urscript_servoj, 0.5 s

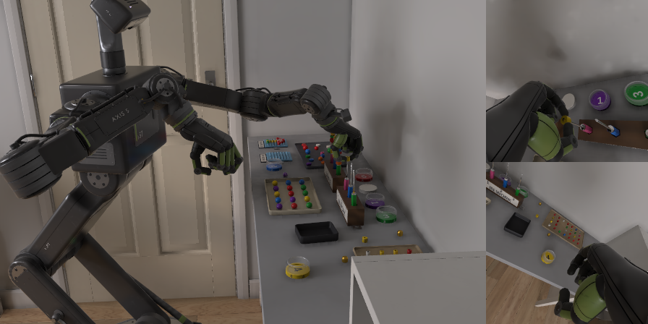R joints 82 80 -58 132 81 -81 43, 390 -286 238, 0 1 -100, 99 16 0, 13, tips 17 27 106, 18 67 107, 7 44 74, -10 40 66, -21 39 60. L joints 75 13 -62 66 28 -103 82, 642 142 134, 0 0 -100, -70 -71 0, 3, tips 17 -33 106, 18 -59 108, 7 -44 70, -10 -41 62, -22 -39 57. Torso joints 374. Base. Camera 729 -1329 660, -24 91 -34, 97 25 -4
servoj([1.4378, 1.4044, -1.0046, 2.3075, 1.4116, -1.4215, 0.7464]) # right
rq_move(221) # right
set_thumb([0.017, 0.027, 0.106]) # right
set_index([0.018, 0.067, 0.107]) # right
set_middle([0.007, 0.044, 0.074]) # right
set_ring([-0.010, 0.040, 0.066]) # right
set_little([-0.021, 0.039, 0.060]) # right
servoj([1.3130, 0.2219, -1.0853, 1.1448, 0.4859, -1.7961, 1.4287]) # left
rq_move(246) # left
set_thumb([0.017, -0.033, 0.106]) # left
set_index([0.018, -0.059, 0.108]) # left
set_middle([0.007, -0.044, 0.070]) # left
set_ring([-0.010, -0.041, 0.062]) # left
set_little([-0.022, -0.039, 0.057]) # left
set_torso([0.374])
set_base([0.000, 0.000, 0.0000])

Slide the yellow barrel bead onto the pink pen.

rq_move(220) # right
set_ring([-0.010, 0.041, 0.065]) # right
servoj([1.2874, 0.2210, -1.0906, 1.1424, 0.4720, -1.7745, 1.4402]) # left
rq_move(249) # left
set_index([0.018, -0.057, 0.107]) # left
set_middle([0.007, -0.044, 0.071]) # left
set_little([-0.021, -0.039, 0.057]) # left
set_base([0.000, 0.000, 0.0002])
